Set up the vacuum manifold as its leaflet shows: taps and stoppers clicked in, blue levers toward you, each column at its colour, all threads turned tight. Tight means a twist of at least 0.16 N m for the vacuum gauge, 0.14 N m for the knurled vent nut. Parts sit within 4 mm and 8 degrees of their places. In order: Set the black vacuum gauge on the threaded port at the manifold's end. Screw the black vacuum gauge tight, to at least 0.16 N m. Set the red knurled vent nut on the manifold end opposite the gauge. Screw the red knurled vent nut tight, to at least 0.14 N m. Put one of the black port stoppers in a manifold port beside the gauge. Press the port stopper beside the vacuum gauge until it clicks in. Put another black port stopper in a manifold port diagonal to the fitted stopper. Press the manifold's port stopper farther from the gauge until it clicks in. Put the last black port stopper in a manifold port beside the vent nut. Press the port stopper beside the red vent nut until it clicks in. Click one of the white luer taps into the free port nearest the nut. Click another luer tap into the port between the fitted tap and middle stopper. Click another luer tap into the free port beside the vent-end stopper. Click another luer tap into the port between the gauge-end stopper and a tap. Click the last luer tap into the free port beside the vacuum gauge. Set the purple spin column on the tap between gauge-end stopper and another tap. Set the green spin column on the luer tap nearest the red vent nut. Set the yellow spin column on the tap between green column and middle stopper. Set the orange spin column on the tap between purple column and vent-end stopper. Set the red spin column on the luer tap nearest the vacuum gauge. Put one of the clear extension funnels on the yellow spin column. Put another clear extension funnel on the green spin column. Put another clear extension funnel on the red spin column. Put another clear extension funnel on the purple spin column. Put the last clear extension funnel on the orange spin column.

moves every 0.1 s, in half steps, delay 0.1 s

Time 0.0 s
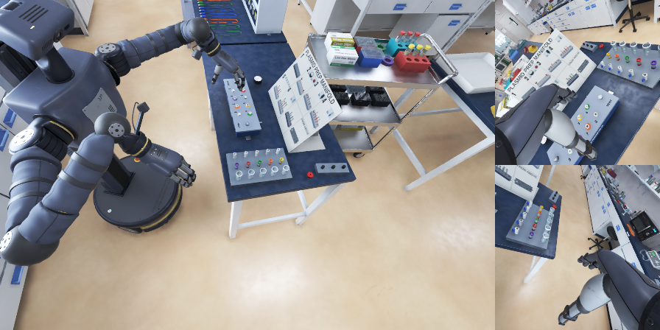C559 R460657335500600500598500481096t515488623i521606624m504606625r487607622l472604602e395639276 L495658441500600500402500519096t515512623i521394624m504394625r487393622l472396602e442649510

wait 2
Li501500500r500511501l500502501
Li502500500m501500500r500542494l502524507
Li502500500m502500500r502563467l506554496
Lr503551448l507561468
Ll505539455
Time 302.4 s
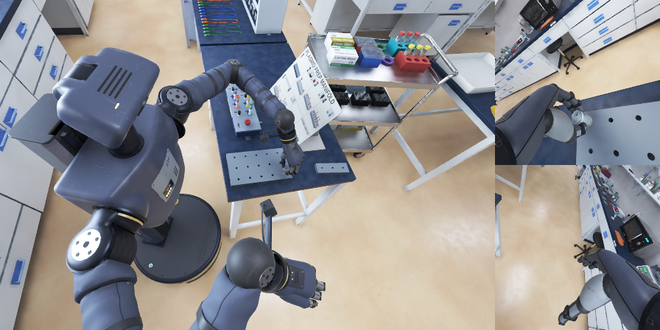C559 R539638262500600500599500483096t515488623i521606624m504606625r487607622l472604602e475621202 L561698367500600500444500583018t515469624i524437625m507436625r490460564l479461558e501649451

Lr500500497l501500498
Ll501499498
L500494500r500500497l500499498
L500484500r500500497l500500498
L496466508
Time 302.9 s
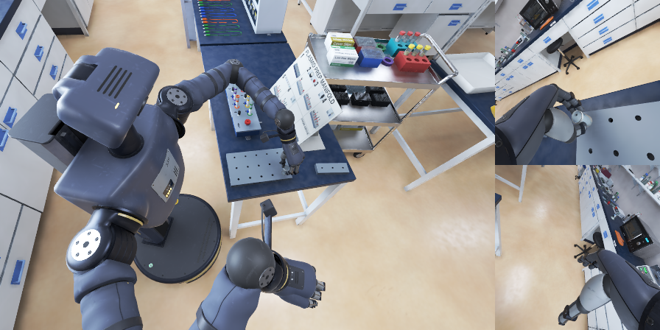C559 R539638262500600500599500483096t515488623i521606624m504606625r487607622l472604602e475621202 L561698367500600500444500583018t515469624i523437625m506436625r491460560l479460555e501649451

L487444520500498500500r500499497l500500498
L475430540
L462428559500496500500
L457428571500496500500r499499499l500499499
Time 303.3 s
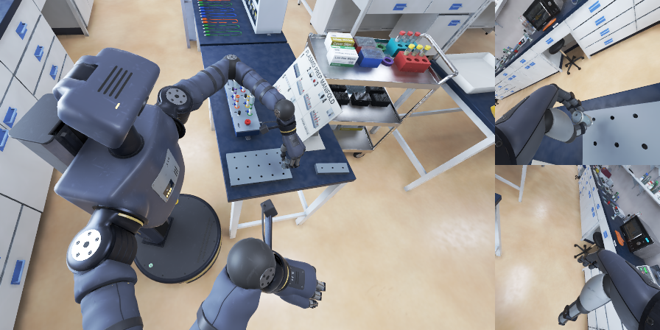C559 R539638261500600500599500483096t515488623i521606624m504606625r487607622l472604602e475621202 L559688372500600500443500582018t515469624i523437625m506436625r491459557l479460552e497645454

L454432578500496500500
L453436579500496500500
L451438581501496502500r500498499l500499499
L449442582500496503500
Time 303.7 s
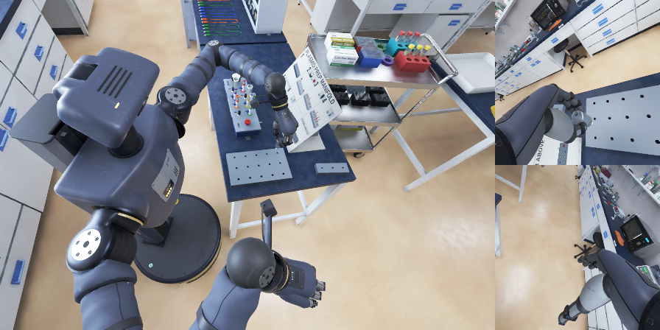C559 R539638262500600500599500483096t515488623i521606624m504606625r487607622l472604602e475621202 L549673388501600500440501580018t515469624i523437625m506436625r490458556l478459552e479638463

L451444583498496501500
L450446586500496500500
L449450587501494502500e415488505
L449454587501494502500e417496501
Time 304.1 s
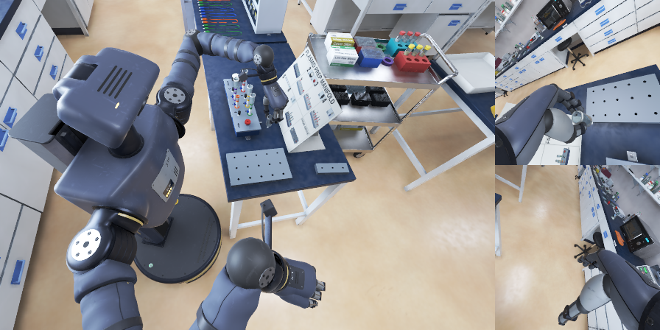C559 R539638262500600500599500483096t515488623i521606624m504606625r487607622l472604602e475621202 L538661406501600500438501578018t515469624i523437625m506436625r490457556l478458551e459632466

L447458589501496502500e424496496
L447464592501496502500e424500493
L445470593500494500500
L444478594500494500500t500490497i499506498
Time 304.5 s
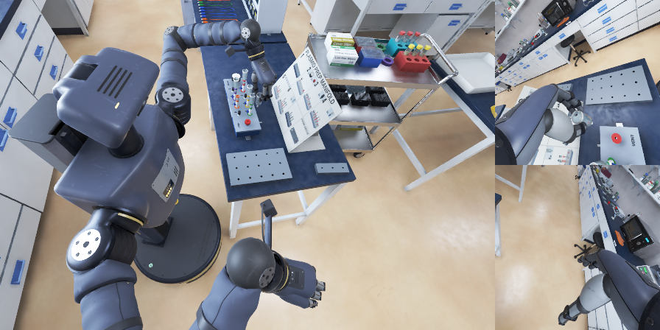C559 R539638261500600500599500483096t515488623i521606624m504606625r487607622l472604602e475621202 L525651427501600500434500575018t515469624i523437625m506436625r490457556l478458551e437631465

L444490594501494502500
L447512592
L449538585500496503500
L461560568
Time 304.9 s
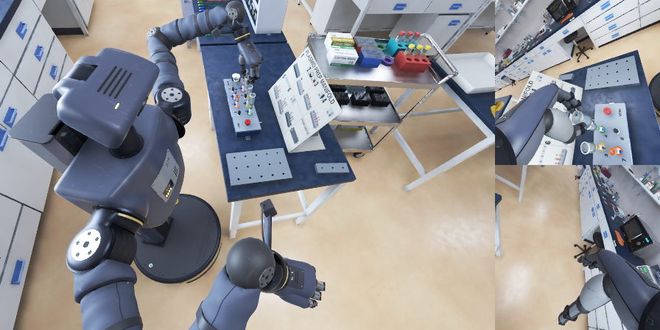C559 R538638262500600500599500483096t515488623i521606624m504606625r487607622l472604602e475621202 L514650445501600500432500573018t514469624i523438625m506436625r490457556l478458551e427631462

L475572542500496500500
L489566521
L495546506
L500524500
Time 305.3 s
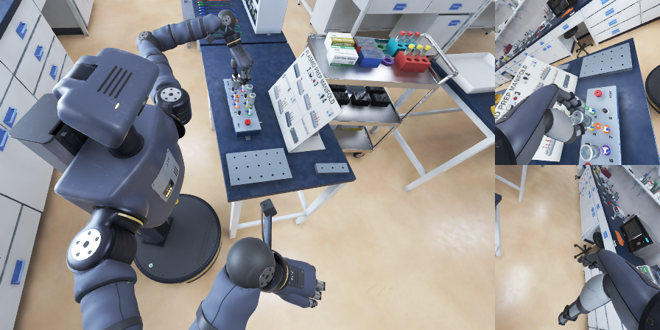C559 R538638262500600500599500483096t515488623i521606624m504606625r487607622l472604602e475621202 L508664455500600499430501571018t514469624i523438625m506436625r490457556l478458551e419634459

L500508500
L500502500
hold
hold
L499508498
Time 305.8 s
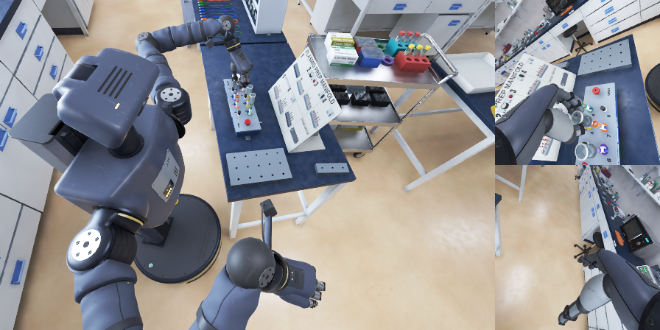C559 R538638262500600500599500483096t515488623i521606624m504606625r487607622l472604602e475621202 L507667455500600499430501571018t514469624i523438625m506436625r490457556l478458551e418635458

L497518500
L497520500
L498518501
L500520500
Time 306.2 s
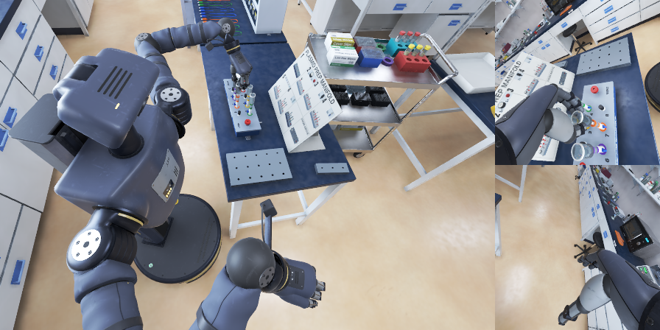C559 R538638262500600500599500483096t515488623i521606624m504606625r487607622l472604602e475621202 L507670455500600500430500571018t514469624i523438625m506436625r490457556l478458551e417635458

L500524500
L500516500
L498506501
hold
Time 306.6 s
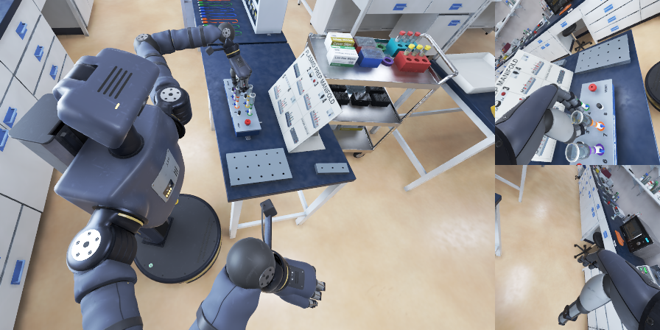C559 R538638261500600500599500483096t515488623i521606624m504606625r487607622l472604602e475621202 L507674455500600500430501571017t514470624i523438625m506436625r490457556l478458551e417636458

L500504500
L500504500501500502500t501492498i500503499m500504498
L498502501t500497500i500501500m500502500
Lt500501500i500499500m500499500
